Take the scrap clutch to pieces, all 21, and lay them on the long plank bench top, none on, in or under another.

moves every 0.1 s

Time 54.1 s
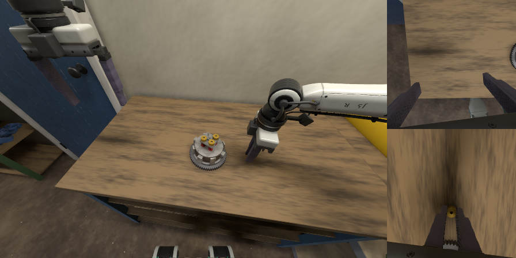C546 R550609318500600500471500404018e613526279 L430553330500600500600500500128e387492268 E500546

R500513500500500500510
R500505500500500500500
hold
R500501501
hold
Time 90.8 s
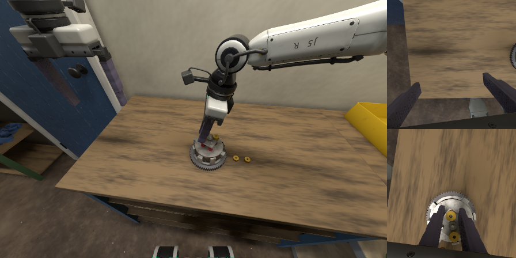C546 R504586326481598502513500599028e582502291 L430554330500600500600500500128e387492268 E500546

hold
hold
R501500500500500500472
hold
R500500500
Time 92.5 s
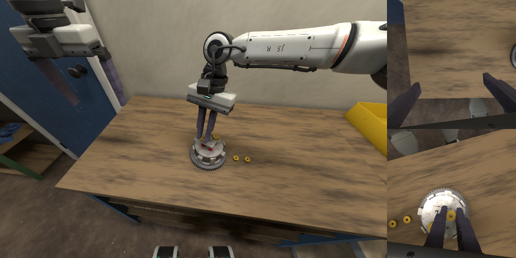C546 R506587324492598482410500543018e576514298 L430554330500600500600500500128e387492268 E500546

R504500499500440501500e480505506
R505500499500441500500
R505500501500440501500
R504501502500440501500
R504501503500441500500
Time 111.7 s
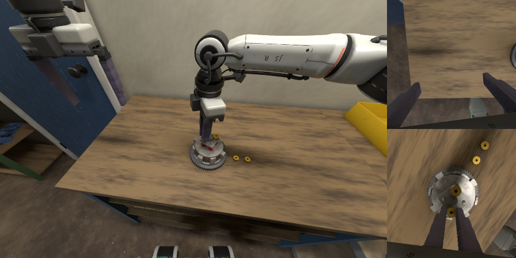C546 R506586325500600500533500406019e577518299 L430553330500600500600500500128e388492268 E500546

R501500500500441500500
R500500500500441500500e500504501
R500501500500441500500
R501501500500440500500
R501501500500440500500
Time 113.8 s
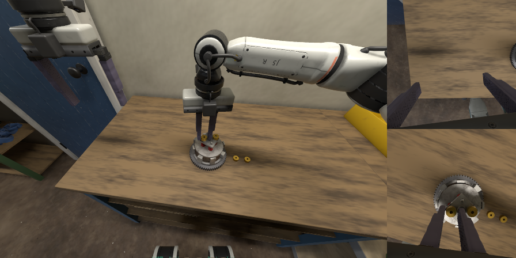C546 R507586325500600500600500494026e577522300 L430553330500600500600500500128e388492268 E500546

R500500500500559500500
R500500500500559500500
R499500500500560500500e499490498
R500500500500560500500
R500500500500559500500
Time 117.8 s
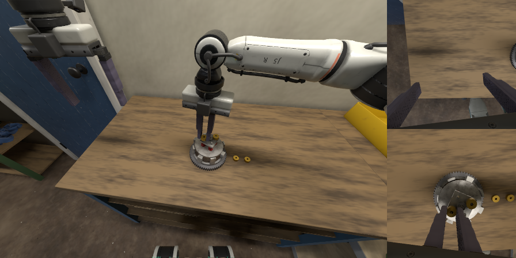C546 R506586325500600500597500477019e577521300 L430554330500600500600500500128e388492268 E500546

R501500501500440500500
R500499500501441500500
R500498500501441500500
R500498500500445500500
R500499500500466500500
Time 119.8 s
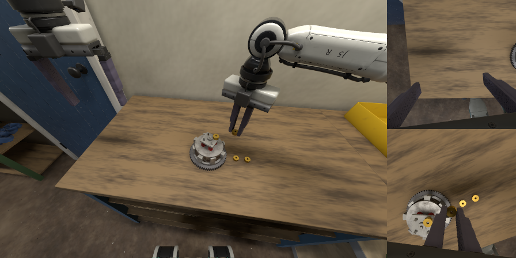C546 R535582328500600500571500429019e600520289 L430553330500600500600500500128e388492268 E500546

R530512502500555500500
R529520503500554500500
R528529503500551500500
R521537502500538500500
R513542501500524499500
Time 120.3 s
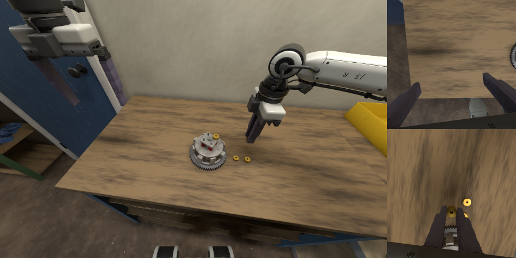C546 R550595329500600500486500401019e609525283 L430553330500600500600500500128e387492268 E500546

R506540500500512499500
R502534500e502511500
R500523500e501506500
R500513500501500501510
R500505500500500500509
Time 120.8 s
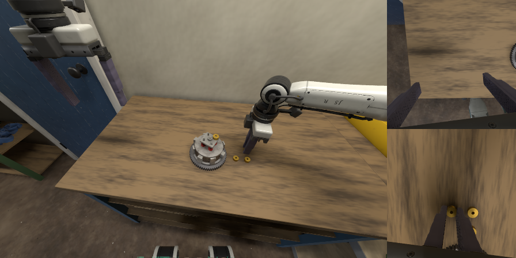C546 R551611329500600500475500403019e610531283 L430554330500600500600500500128e387492268 E500546

R500501500500500500500
hold
hold
hold
R500483500
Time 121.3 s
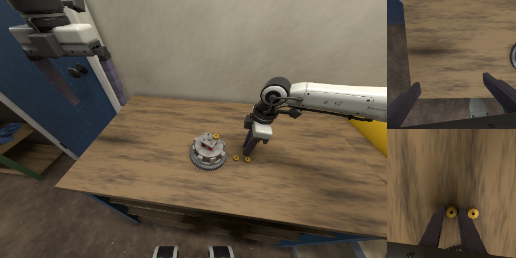C546 R551611329500600500475500403028e610531283 L430553330500600500600500500128e387492268 E500546

R499466500500502500500
R496453500500511499500
R491449499499522498500
R485455499498538498500e484474508
R481465498498551497500
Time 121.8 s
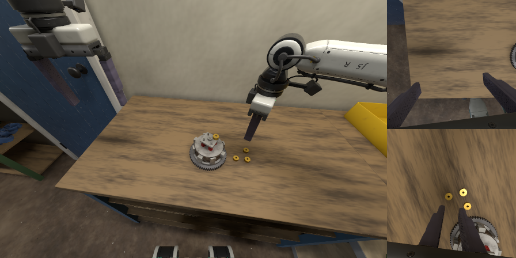C546 R547586329502600498436500423028e607521284 L430553330500600500600500500128e388492268 E500546

R479476498497556497500
R477485498497558498500
R477492498496558499500
R477496498496558500500e486490506
R476499498497558501500
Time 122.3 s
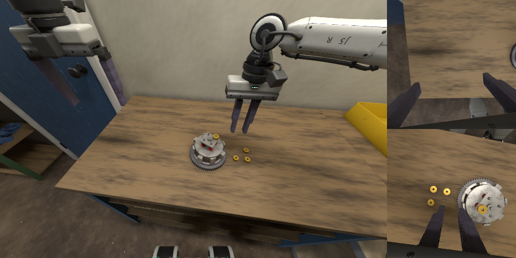C546 R534580327498599490402500521028e597514289 L430554330500600500600500500128e388492268 E500546

R475500498497558501500
R476500499497558502500
R476500501498558503500
R475500501498558504500e499489496
R476499501498557504500
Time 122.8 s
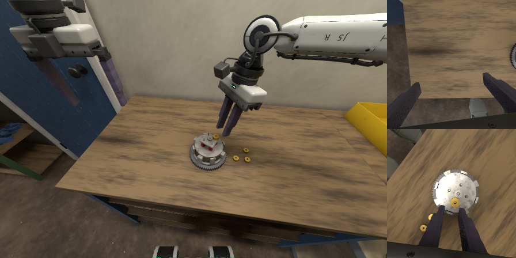C546 R521580327484599496474500596028e594509289 L430554330500600500600500500128e387492268 E500546

R480499501499549503500
R485500501500538503500
R492500501500522502500
hold
hold
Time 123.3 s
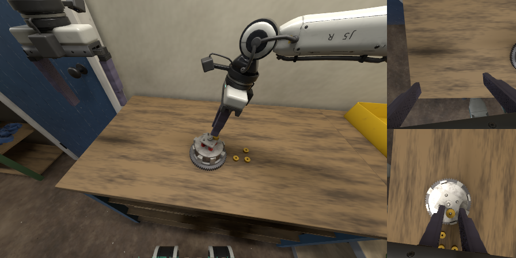C546 R515580328481598504520500598028e593505288 L430554330500600500600500500128e387492268 E500546

R500500500
R500501500
R500507500
R500514500
R500515499
R500512499
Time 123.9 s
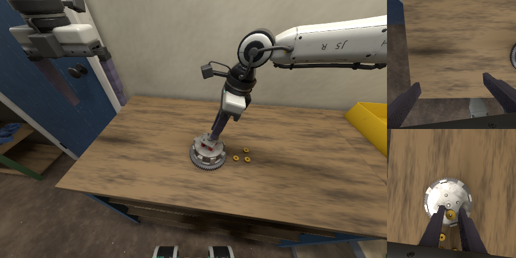C546 R515585328481598504520500598028e593507289 L430554330500600500600500500128e387492268 E500546

R500507500
hold
hold
R500500500500500500472
hold
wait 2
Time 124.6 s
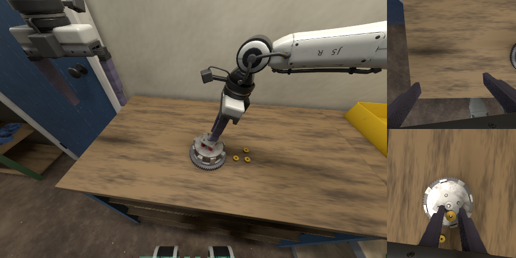C546 R515587328480598504520500598025e593508289 L430554330500600500600500500128e387492268 E500546

hold
hold
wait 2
R500500498500475500500
R500500496500451500500
R501500496500442500500
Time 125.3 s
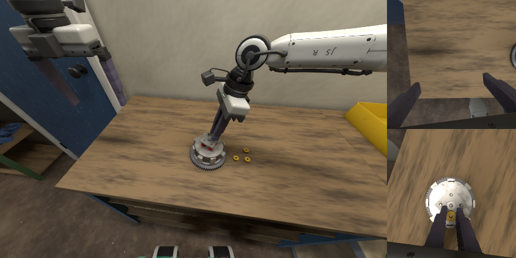C546 R515587327480598497484500599018e593511291 L430554330500600500600500500128e387492268 E500546

R502500496500440500500
R503500496500440500500
R503500497500440500500e480506510
R504500498500440500500
R505500499500440500500
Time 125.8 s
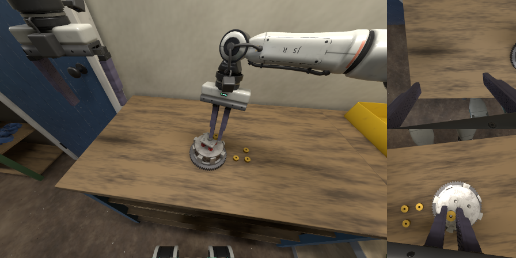C546 R517586325494598481404500529018e583517297 L430553330500600500600500500128e388492268 E500546

R505500500500440500500
R505500501500441500500
R504501501500440500500
R504501502500440500500
R503501503500440500500e494497501
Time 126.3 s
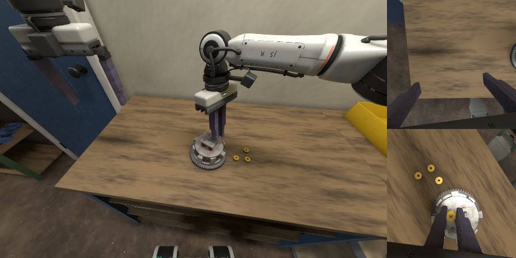C546 R519586326515598486432500426018e576519300 L430553330500600500600500500128e388492268 E500546

R503501504500441500500
R502501504500441500500
R501501504500441500500
R500501504500440500500
R499501504500440500500
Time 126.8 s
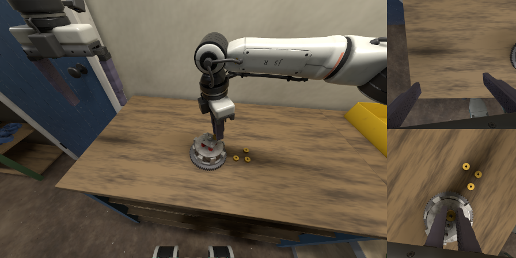C546 R519586328518598508537500407018e578518299 L430554330500600500600500500128e388492268 E500546

R498501504500441500500e517502495
R497501503500441500500e521502493
R497501502499441500500
R496501501499441500500
R496501500500441500500
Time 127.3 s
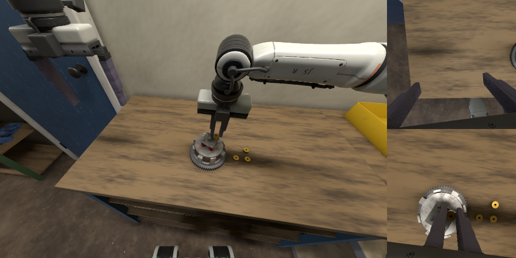C546 R517586329501598520600500493018e589521295 L430553330500600500600500500128e388492268 E500546

R496501499500440500500
R496501498500440499500
R497501498500445499500e510508496
R498501499500466500500
R500501500500488500500
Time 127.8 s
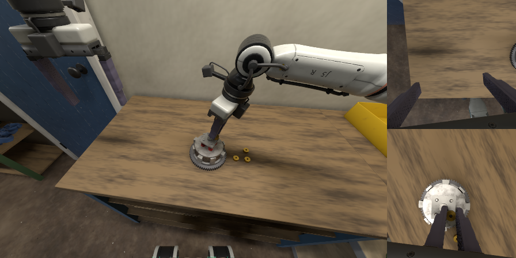C546 R516586329484598513563500578018e596526293 L430553330500600500600500500128e387492268 E500546

R500501500
hold
R500501500500500500510
R500500500500500500508
R500499501500505500500
R501499502500526500500
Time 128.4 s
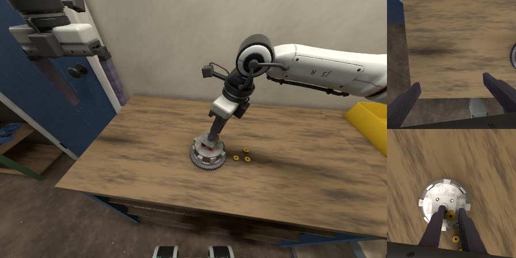C546 R516586329484598512563500577026e596526293 L430553330500600500600500500128e387492268 E500546

R503499502500547500500
R504499502500557500500e486487505
R504499501500559500500e483486506
R504500501500560500500e480488507
R504500500500560500500
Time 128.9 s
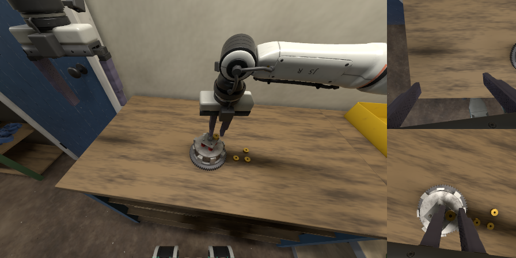C546 R518586329503598520599500487026e588520296 L430553330500600500600500500128e388492268 E500546

R504500498500559500500
R504500497500559500500
R503500496500559500500
R502500496500559500500
R501500496501559500500e487498503
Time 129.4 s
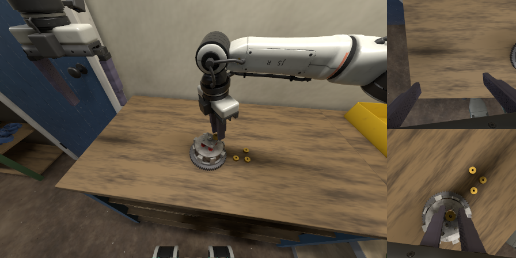C546 R519586328519598506532499405026e577518299 L430553330500600500600500500128e388492268 E500546

R500501496501559500500e492497501
R499500495500559501500e495498501
R498500496500559501500
R498500497500559500500
R497500497500559500500
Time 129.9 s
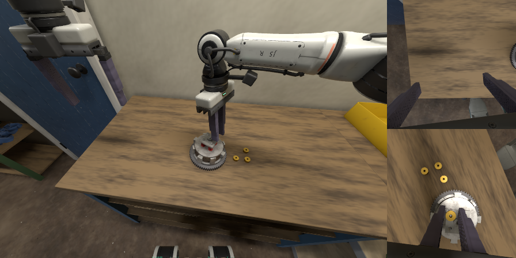C546 R519586326514598486429500430026e576518299 L430553330500600500600500500128e388492268 E500546

R496500498500559500500
R496500499500559500500
R496500500500560499500
R496501500500559499500e519492491
R496501501500559500500
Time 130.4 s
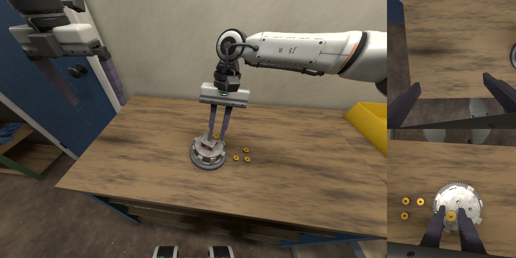C546 R517586325494598481406500534026e584516296 L430553330500600500600500500128e387492268 E500546

R496501502500559500500
R497501504500559500500
R498500504500559500500
R499499504500560500500
R499500504500556500474
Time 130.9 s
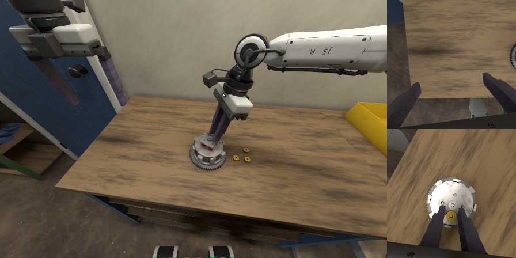C546 R515586327480598498490500599026e593510290 L430553330500600500600500500128e387492268 E500546

R500500503500534500500e500486494
R500500501499507500500
R500500498499477500500
R500500496500453500500
R499500496500443501500
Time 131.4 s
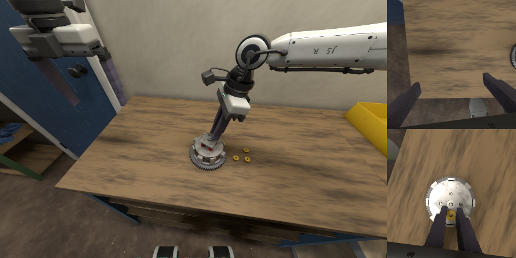C546 R515586327481598497484500599018e592510291 L430554330500600500600500500128e387492268 E500546

R500500496500441500500
R501500496500440500500
R502500496500440501500
R503500497499440501500
R504500497499440500500
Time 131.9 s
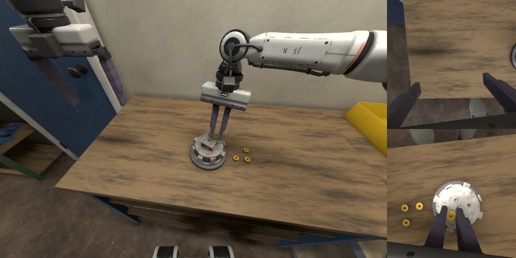C546 R517586325495598481404500529018e583517297 L430554330500600500600500500128e387492268 E500546

R504500498500441500500e482501506
R504500499500441500500
R505500500499440500500
R504500501499440500500
R504500502500440499500
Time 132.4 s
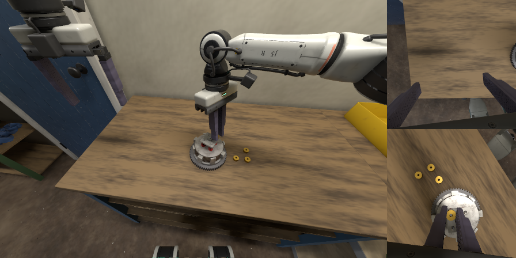C546 R519586326514598487432500427018e576518299 L430553330500600500600500500128e388492268 E500546

R504500503500440499500
R503500503499441499500e503499499
R502500504500441499500
R501501504500441499500
R500501504500441499500
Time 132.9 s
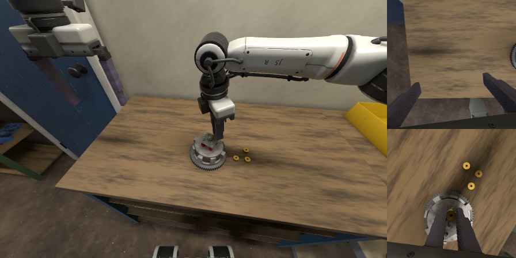C546 R519586328518598508537501407018e578518299 L430553330500600500600500500128e388492268 E500546

R499501504500441499500e517502495
R498501504500441499500e521501493
R498501503500441499500
R497501503500441500500
R497501502500441500500
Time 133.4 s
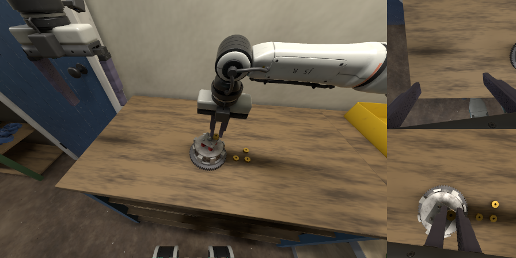C545 R517586329501598520600500493018e589521295 L430553330500600500600500500128e388492268 E500546

R496501501500441499500
R496501500501441500500
R496501499501444500500
R498501500501465500500
R499501501500488500500
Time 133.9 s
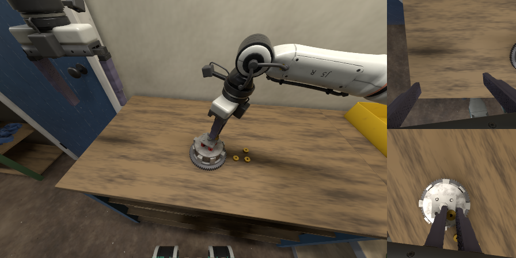C546 R516586328485598512562500578018e596526293 L430553330500600500600500500128e387492268 E500546

R499501501
hold
R499501501500500500510
R499500501500501500508
R499500501500505500500e499495500
R501499502500525500500
R503499502499548499500
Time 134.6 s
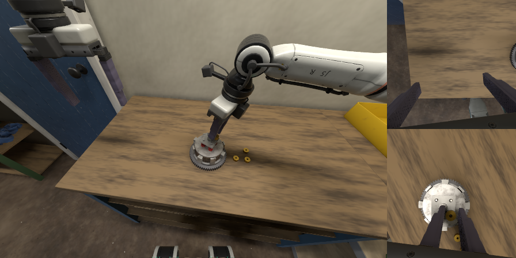C546 R516586329487598514573500569026e595525293 L430554330500600500600500500128e387492268 E500546

R503500501498558499500
R503500501498559499500
R504501500498559500500e482489506
R504500499498559501500
R503500498498560501500
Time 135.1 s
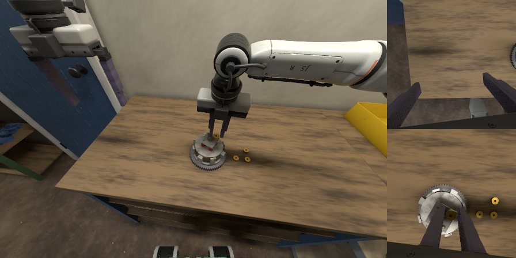C546 R518586329505599515594500466026e586520296 L430554330500600500600500500128e387492268 E500546

R502500497498560501500
R502500497499559501500
R501500497500559502500
R500500497500559502500e496496500
R499501497500559502500
